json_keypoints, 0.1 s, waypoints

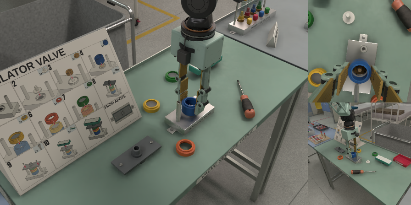R 838 435 69, 0 0 -100, -100 1 0, 54. Camera 379 1066 736, 53 -54 -66, -71 -70 0
{"arm": {"points": [838.7, 435.4, 188.6, 875.7, 435.0, 68.6, 801.2, 435.8, 68.7]}}

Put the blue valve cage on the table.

{"arm": {"points": [838.9, 435.3, 202.1, 871.1, 435.4, 81.9, 805.8, 435.5, 82.2]}}
